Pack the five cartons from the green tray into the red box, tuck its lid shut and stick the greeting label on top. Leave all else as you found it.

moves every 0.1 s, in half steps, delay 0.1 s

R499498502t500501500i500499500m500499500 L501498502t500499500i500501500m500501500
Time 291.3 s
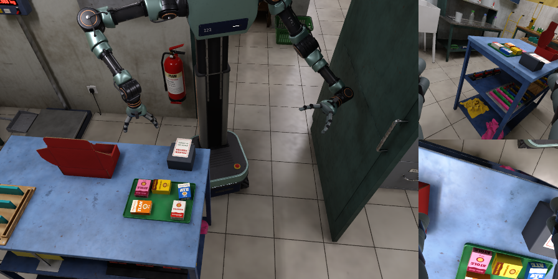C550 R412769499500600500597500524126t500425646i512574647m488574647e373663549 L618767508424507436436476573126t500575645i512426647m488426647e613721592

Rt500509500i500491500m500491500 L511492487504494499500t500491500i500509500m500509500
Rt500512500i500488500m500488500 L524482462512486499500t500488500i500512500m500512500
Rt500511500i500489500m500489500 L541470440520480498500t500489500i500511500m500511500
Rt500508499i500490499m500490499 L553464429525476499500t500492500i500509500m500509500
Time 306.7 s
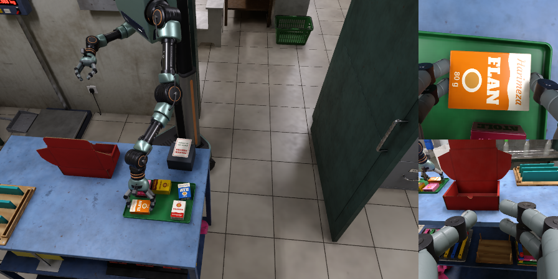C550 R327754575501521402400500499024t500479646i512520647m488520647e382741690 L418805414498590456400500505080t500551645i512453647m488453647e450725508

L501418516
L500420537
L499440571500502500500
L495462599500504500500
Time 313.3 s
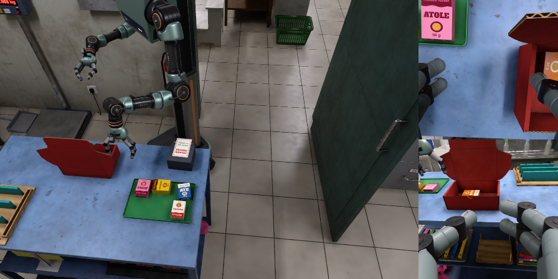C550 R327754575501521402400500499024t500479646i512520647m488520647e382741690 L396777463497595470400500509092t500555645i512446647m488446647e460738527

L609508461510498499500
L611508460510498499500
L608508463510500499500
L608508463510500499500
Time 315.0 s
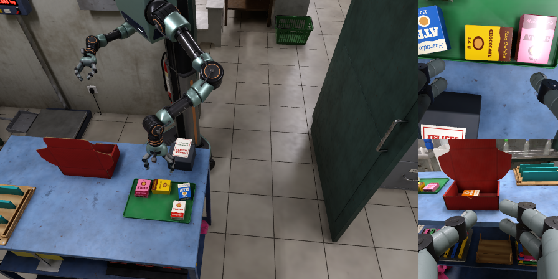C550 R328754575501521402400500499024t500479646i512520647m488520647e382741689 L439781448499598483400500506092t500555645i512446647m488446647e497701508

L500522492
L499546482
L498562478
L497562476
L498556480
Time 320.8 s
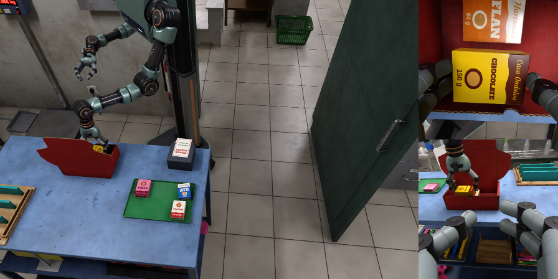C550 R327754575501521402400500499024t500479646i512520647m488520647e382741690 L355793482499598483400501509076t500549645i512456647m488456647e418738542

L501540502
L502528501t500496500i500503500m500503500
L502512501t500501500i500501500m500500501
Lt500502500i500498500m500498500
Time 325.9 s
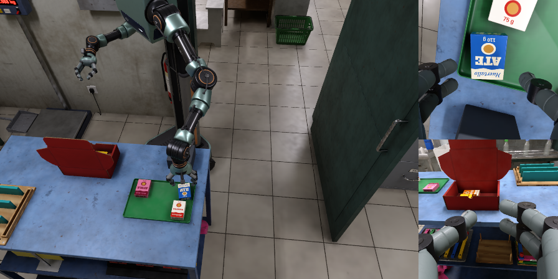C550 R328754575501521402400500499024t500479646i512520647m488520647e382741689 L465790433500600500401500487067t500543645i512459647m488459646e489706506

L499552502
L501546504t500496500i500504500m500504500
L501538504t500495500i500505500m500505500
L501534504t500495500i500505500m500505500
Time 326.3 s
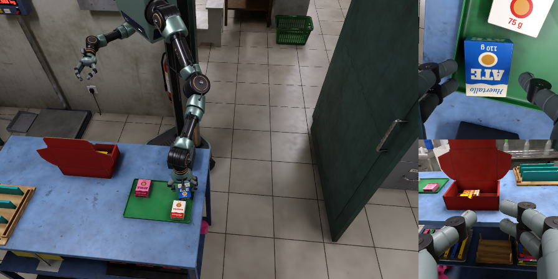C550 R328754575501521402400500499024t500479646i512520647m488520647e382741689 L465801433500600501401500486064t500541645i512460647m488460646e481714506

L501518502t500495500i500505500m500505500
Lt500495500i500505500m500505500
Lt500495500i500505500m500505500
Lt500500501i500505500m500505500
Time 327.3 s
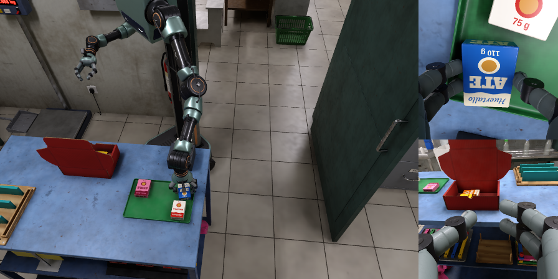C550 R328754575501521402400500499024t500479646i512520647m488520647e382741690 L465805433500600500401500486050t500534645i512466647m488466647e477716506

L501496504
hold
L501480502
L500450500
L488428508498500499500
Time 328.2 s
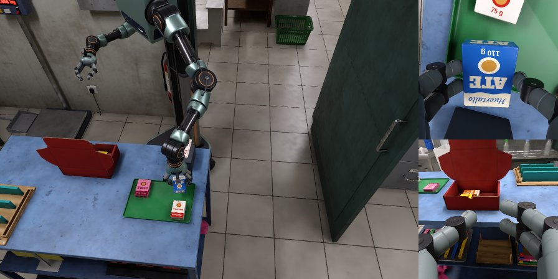C550 R328754575501521402400500499024t500479646i512520647m488520647e382741690 L458791436501600498401501487050t500534645i512467647m488467646e489709507

L397478556492504502500
L397476556492504502500
L397476554492506500500
L397476554491506498500
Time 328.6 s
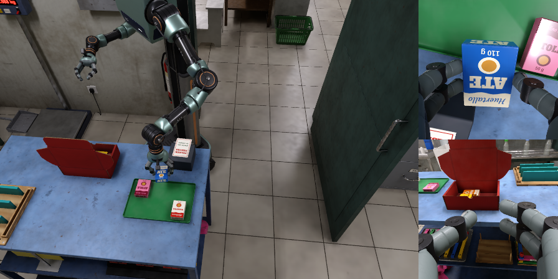C550 R328754575501521402400500499024t500479646i512520647m488520647e382741689 L437786447500600492400500491050t500534645i512467647m488467646e489713511

L397476554492506500500
L397476556492504500500
L397476556492504500500
L399476554492506500500
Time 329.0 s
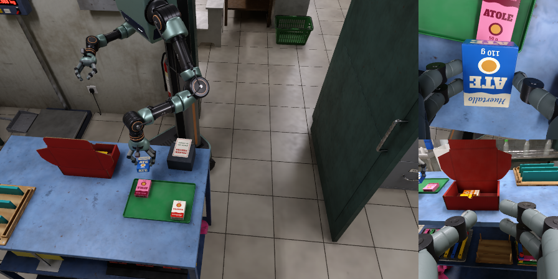C550 R328754575501521402400500499024t500479646i512520647m488520647e382741689 L416782458501599486400500495050t500534645i512467647m488467646e478726516

L397476556490506501500
L399480554492506500500
L398484550498506499500
L396490544504506499500
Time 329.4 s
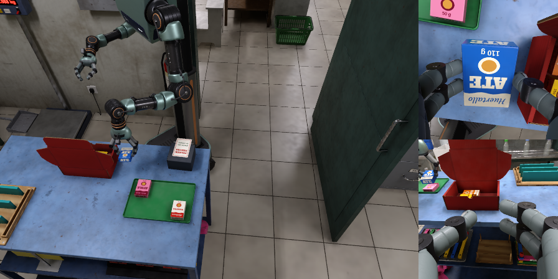C550 R328754575501521402400500499024t500479646i512520647m488520647e382741690 L395778469500598480400499498050t500534645i512467647m488467646e457739527

L393498541510508499500
L391506535516508499500
L392512531520508498500
L403514525521508500500
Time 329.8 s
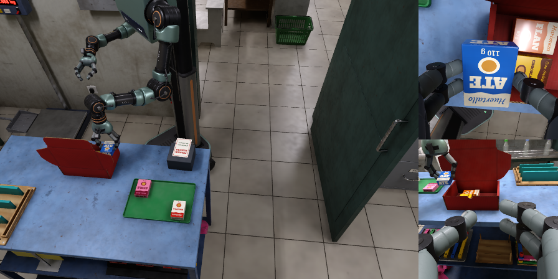C550 R327754575501521402400500499024t500479646i512520647m488520647e382741690 L372777477500599486400500504050t500534645i512467647m488467646e431740534

L421512521519508501500
L448506515515506500500
L477500507
hold
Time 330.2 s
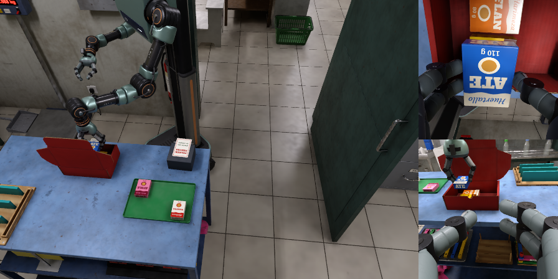C550 R327754575501521402400500499024t500479646i512520647m488520647e382741690 L355780482501600500400501509050t500534645i512467647m488467646e415733533

hold
hold
hold
hold
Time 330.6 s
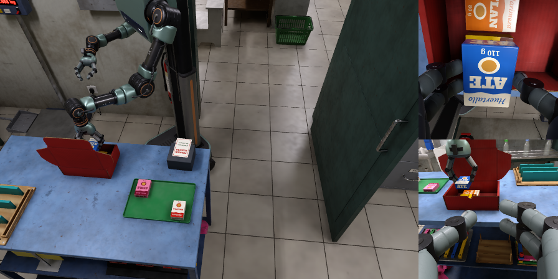C550 R328754575501521402400500499024t500479646i512520647m488520647e382741690 L355780482500600500400500509050t500534645i512467647m488467646e415733532

L504500499
hold
L504498501
hold
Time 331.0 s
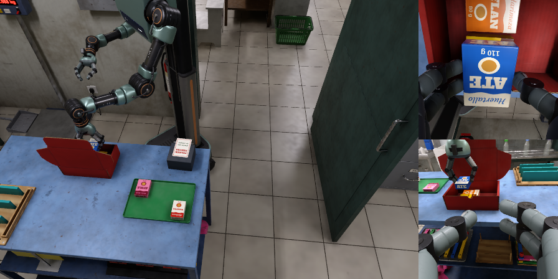C550 R327754575501521402400500499024t500479646i512520647m488520647e382741690 L355781481500600500400500509050t500534645i512467647m488467646e415733532

hold
L501522498
L500546494
L502556493
L501548496
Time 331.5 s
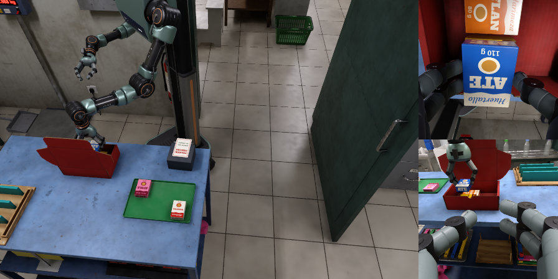C550 R327754575501521402400500499024t500479646i512520647m488520647e382741690 L355786481501600500400501509050t500534645i512467647m488467646e415733532

L501542498
L502534499t500495499i500504499m500504499
L502520501t500498500i500501500m500501500
Lt500501500i500499500m500499500
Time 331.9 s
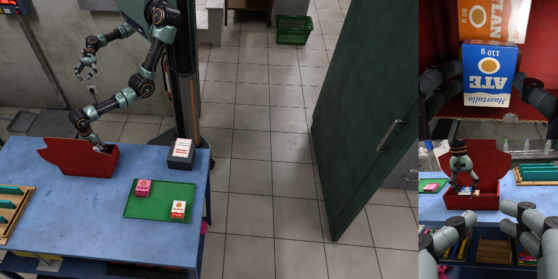C550 R327754575501521402400500499024t500479646i512520647m488520647e382741690 L355795480501600500400501509050t500534645i512467647m488467646e415733532

Lt500502500i500498500m500498500
Lt500503500i500497500m500497500
Lt500503500i500497500m500497500
hold
Lt500502500
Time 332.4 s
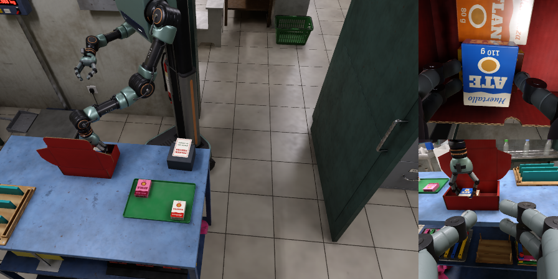C550 R327754575501521402400500499024t500479646i512520647m488520647e382741690 L355796480500600500400500509058t500538646i512463647m488463647e415733532

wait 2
L501466504
L507436504498500501500t500504500i500496500m500496500
L534430496488500501500
L569448487478500502500t500503500
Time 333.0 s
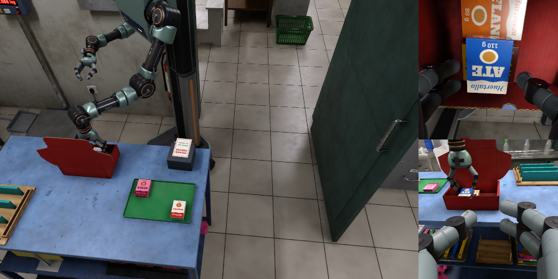C550 R327754575501521402400500499024t500479646i512520647m488520647e382741690 L356788480500600499400500509063t500541646i512461647m488461647e416733532

L595470475470500502500
L609482467466500504500
L614492461466500504500
L611494460465500502500
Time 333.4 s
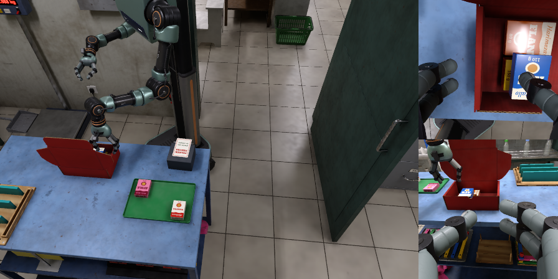C550 R328754575501521402400500499024t500479646i512520647m488520647e382741690 L375782474497597477400500509066t500542646i512459647m488459646e433742537

L608494457470500502500
L605496451476500503500
L604498443485500500500
L599502440492500500500
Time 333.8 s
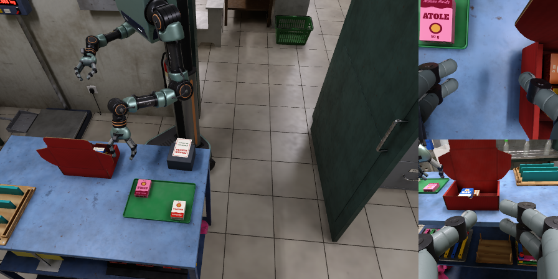C550 R327754575501521402400500499024t500479646i512520647m488520647e382741690 L396781464496591459400500509066t500542646i512459647m488459646e460742535

L598502435
L596504435
L596502435
L596502435
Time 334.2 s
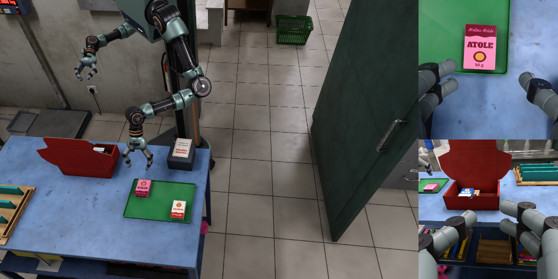C550 R328754575501521402400500499024t500479646i512520647m488520647e382741689 L416782451496590457400500509066t500543646i512459647m488459646e482729523

L597502433
L597504433
L594502436
L594502436
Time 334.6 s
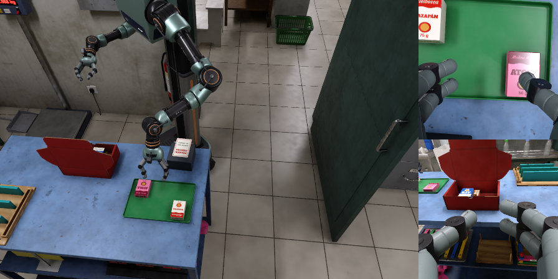C550 R328754575501521402400500499024t500479646i512520647m488520647e382741689 L436783437496590457400500509066t500543646i512459647m488459646e495711514

L596502435
L591502439
L580502446
L561500460
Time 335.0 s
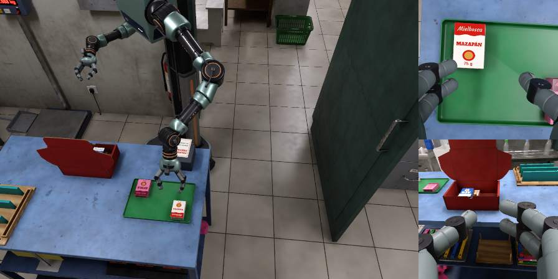C550 R328754575501521402400500499024t500479646i512520647m488520647e382741689 L455784423496590457400500509066t500543646i512459647m488459646e498700509

L532498481
hold
hold
L501498504
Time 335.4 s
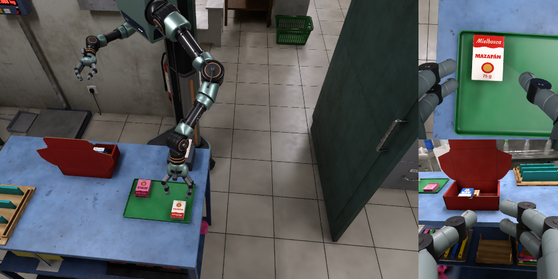C550 R328754575501521402400500499024t500479646i512520647m488520647e382741690 L461785419495590457400500509067t500543646i512459647m488459646e498699508

hold
L500502500
L500520492
L499542484
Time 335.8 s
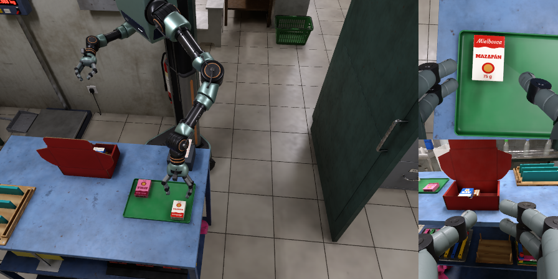C550 R328754575501521402400500499024t500479646i512520647m488520647e382741689 L461785418496590457400500509067t500543646i512459647m488459646e498700508

L498560480
L496562478
L495554483
L498544484t500496500i500504500m500504500
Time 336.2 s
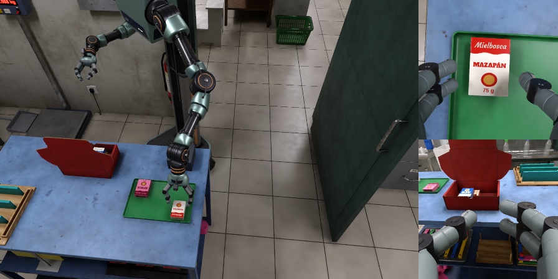C550 R328754575501521402400500499024t500479646i512520647m488520647e382741689 L461798414495590457400499509067t500543646i512459647m488459646e487713510

L501536487t500495500i500505500m500505500
L499532490t500495500i500505500m500505500
L499520496t500495500i500505500m500505500
Lt500495500i500505500m500505500
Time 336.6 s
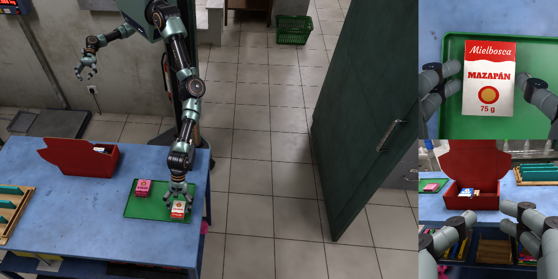C550 R328754575501521402400500499024t500479646i512520647m488520647e382741689 L460806411496590457400500509057t500538646i512463647m488463647e475719508

Lt500495500i500505500m500505500
Lt500499500i500501500m500505500
Lt500497500i500502500m500502500
Lt500493498i500505499m500504499
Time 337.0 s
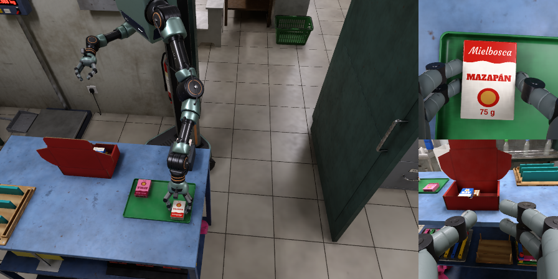C550 R328754575501521402400500499024t500479646i512520647m488520647e382741690 L460806411496590457400500509052t500536646i512466647m488467647e474719507

Lt500492498
Lt500492499i500506499m500505499
Lt500493499
Lm500506499
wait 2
L499494504
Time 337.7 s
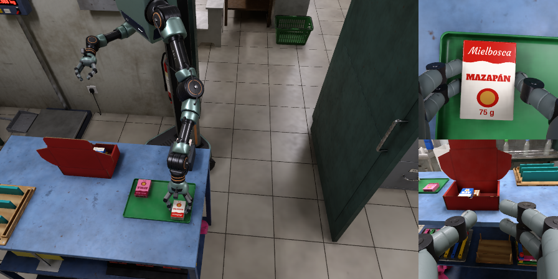C550 R328754575501521402400500499024t500479646i512520647m488520647e382741690 L460806411496590457400500509051t500534645i512466647m488466646e474719507

hold
hold
hold
L501464502
L497436503500502500500
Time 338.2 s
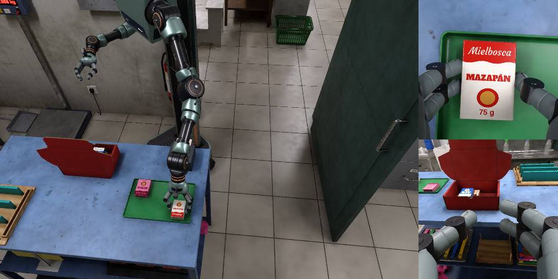C550 R328754575501521402400500499024t500479646i512520647m488520647e382741690 L460806411496590457400500509051t500534645i512466647m488466646e474719508

L479428521498510501500
L456440544500518500500
L437458564500526500500
L427472573500530500500
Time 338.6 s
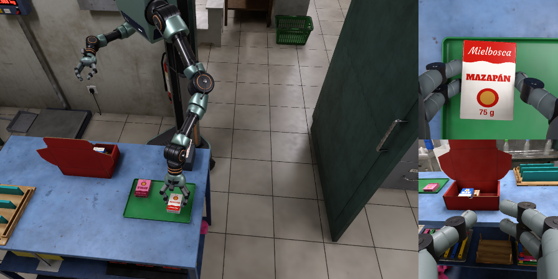C550 R328754575501521402400500499024t500479646i512520647m488520647e382741690 L456794415493590457401500516051t500534645i512466647m488466646e487713510

L421482579500534500500
L421482579500534500500
L422482578501534502500
L421480579502534501500
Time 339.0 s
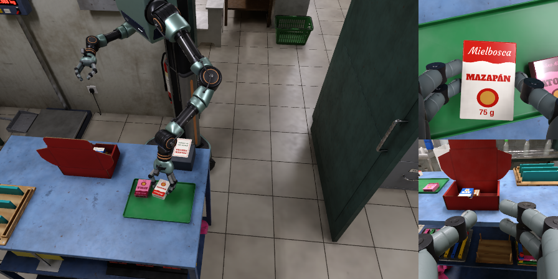C550 R328754575501521402400500499024t500479646i512520647m488520647e382741689 L440790429484590459407501537051t500534645i512466647m488466646e495709513

L422480578502534501500
L421482579500534500500
L422482576500532500500
L420482577500534500500
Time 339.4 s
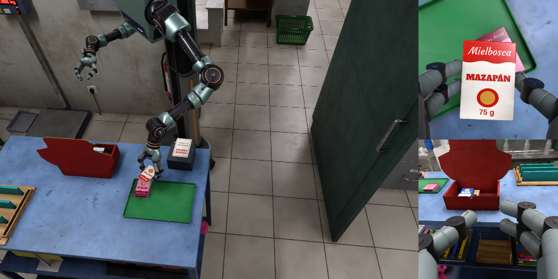C550 R328754575501521402400500499024t500479646i512520647m488520647e382741689 L424786445475590464419500558051t500534645i512466647m488466646e497710515

L420480577501534502500
L420482577501534502500
L421482572500532500500
L415484566500534500500
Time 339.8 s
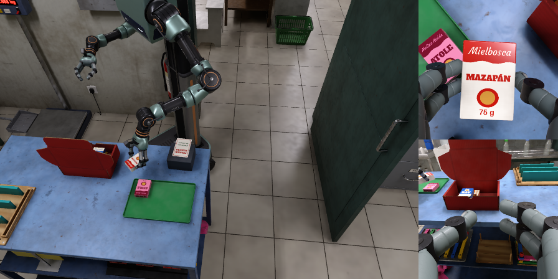C550 R328754575501521402400500499024t500479646i512520647m488520647e382741689 L407783461467590471435500576051t500534645i512466647m488466646e493719520

L408486555500534500500
L401490545501534502500
L396494530502534499500
L393498518500532500500
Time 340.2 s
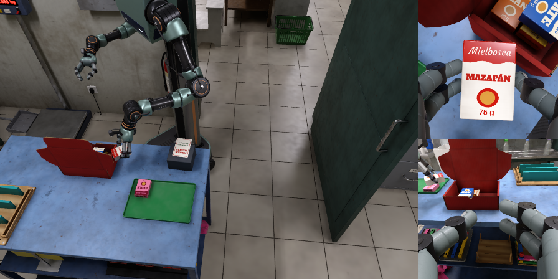C550 R328754575501521402400500499024t500479646i512520647m488520647e382741689 L388781473461590480455500589051t500534645i512466647m488466646e477734528

L391498510500532500500
L392498508500532500500
L390496508500532500500
L391498510500532500500
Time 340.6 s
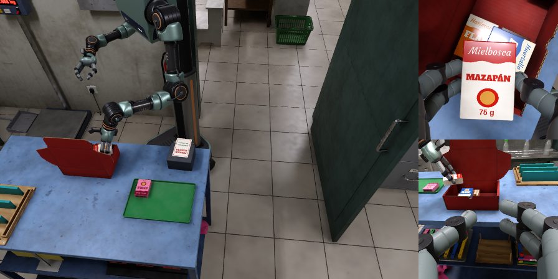C550 R327754575501521402400500499024t500479646i512520647m488520647e382741689 L365781475458590490477500597051t500534645i512466647m488466646e451741531

L391498510499532502500
L394498507499532502500
L410498507498526501500
L435496506500520500500
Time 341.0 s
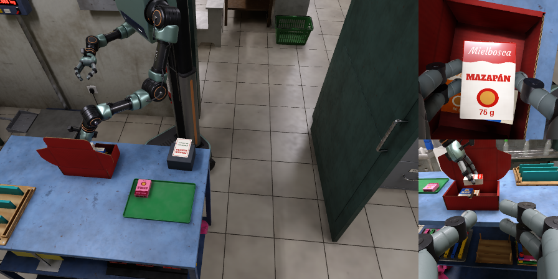C550 R327754575501521402400500499024t500479646i512520647m488520647e382741690 L342781477456590500500500600051t500534645i512466647m488466646e427737530

L468496503
L492496500
hold
hold
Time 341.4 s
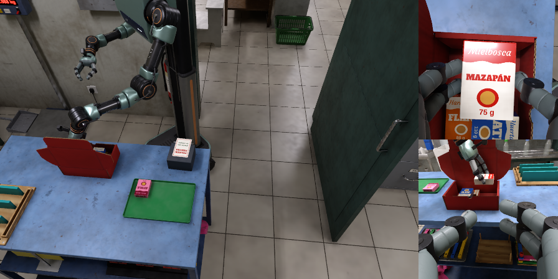C550 R327754575501521402400500499024t500479646i512520647m488520647e382741690 L333781478457590504509500600051t500534645i512466647m488466646e418733529

hold
hold
L500498500
L502500499
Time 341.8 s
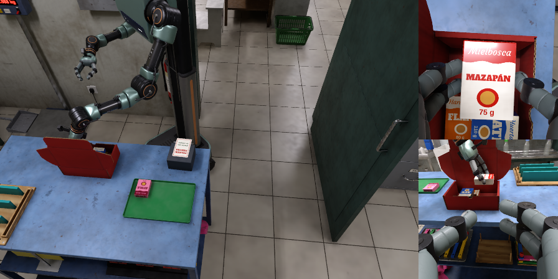C550 R327754575501521402400500499024t500479646i512520647m488520647e382741690 L333781478456590504509500600051t500534645i512466647m488466646e418733529

hold
hold
hold
L501526498
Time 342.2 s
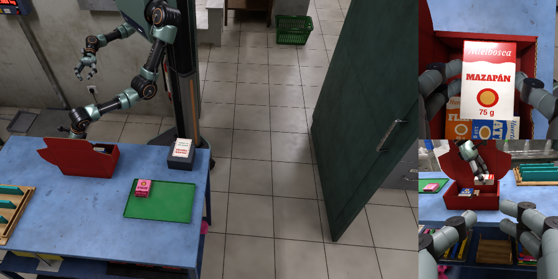C550 R327754575501521402400500499024t500479646i512520647m488520647e382741690 L333782478456590504509500600051t500534645i512466647m488466646e418733529

L499556496
L498572494
L499566496
L501558498
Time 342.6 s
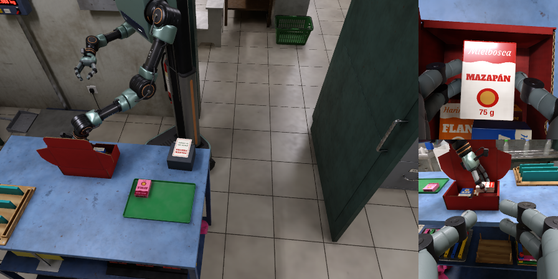C550 R327754575501521402400500499024t500479646i512520647m488520647e382741690 L333793477456590504509499600051t500534645i512466647m488466646e417732528

L502550501
L502544501
L501538502t500495499i500505499m500504499
L500522500t500498500i500502500m500501500
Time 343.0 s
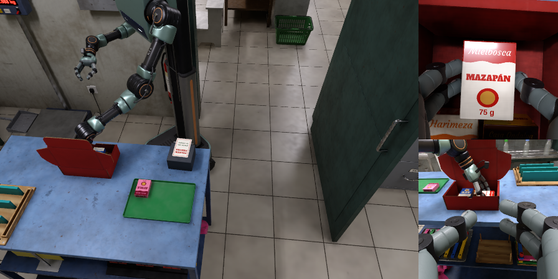C550 R327754575501521402400500499024t500479646i512520647m488520647e382741690 L333804477456590504509500600051t500534645i512466647m488466646e415730527

Lt500501500i500499500m500499500
Lt500502500i500497500m500498500
Lt500503500i500496500m500497500
Lt500503500m500497500
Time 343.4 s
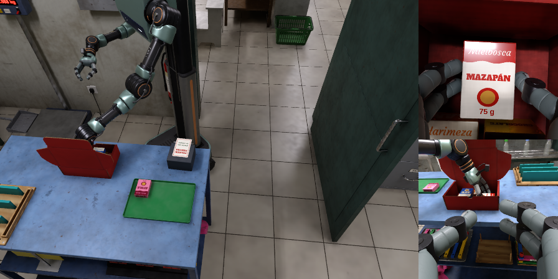C550 R327754575501521402400500499024t500479646i512520647m488520647e382741690 L332806476456590504509500600054t500536646i512465647m488465647e413729526

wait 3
L502498501
hold
hold
L502468501
L502436501
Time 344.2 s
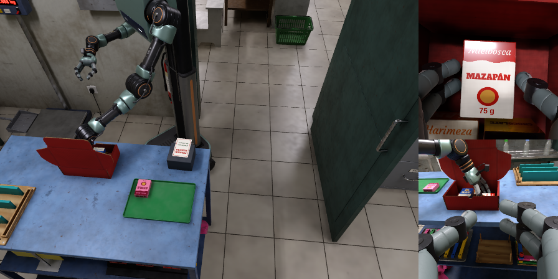C550 R327754575501521402400500499024t500479646i512520647m488520647e382741690 L333806476456590504509500600059t500539646i512462647m488463646e414729526

L504408505
L511404509500498500500t500504500i500496500m500496500
L537416506499488498500t500506500i500494500m500494500
L565444502501476498500m500494500
